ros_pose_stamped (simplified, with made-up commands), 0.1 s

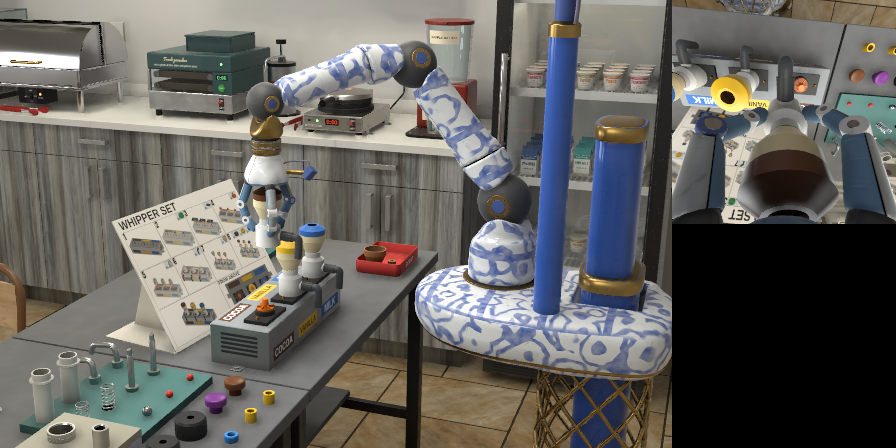R 489 239 267, 0 0 -100, 43 90 0, 44, tips 0 -29 146, 28 16 146, -25 15 146. Base. Camera -308 1913 818, 35 -89 -28, -93 -36 0
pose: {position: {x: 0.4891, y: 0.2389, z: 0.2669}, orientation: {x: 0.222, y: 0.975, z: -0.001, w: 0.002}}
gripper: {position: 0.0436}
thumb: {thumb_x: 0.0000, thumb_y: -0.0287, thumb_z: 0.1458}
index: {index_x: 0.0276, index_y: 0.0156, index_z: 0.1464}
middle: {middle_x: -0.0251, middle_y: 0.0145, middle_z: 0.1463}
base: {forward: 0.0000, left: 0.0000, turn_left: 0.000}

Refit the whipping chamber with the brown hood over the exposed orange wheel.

pose: {position: {x: 0.4841, y: 0.2622, z: 0.2384}, orientation: {x: 0.264, y: 0.965, z: 0.001, w: 0.003}}
gripper: {position: 0.0283}
thumb: {thumb_x: 0.0000, thumb_y: -0.0132, thumb_z: 0.1398}
index: {index_x: 0.0046, index_y: 0.0036, index_z: 0.1363}
middle: {middle_x: -0.0038, middle_y: 0.0037, middle_z: 0.1363}
base: {forward: 0.0000, left: 0.0001, turn_left: 0.000}
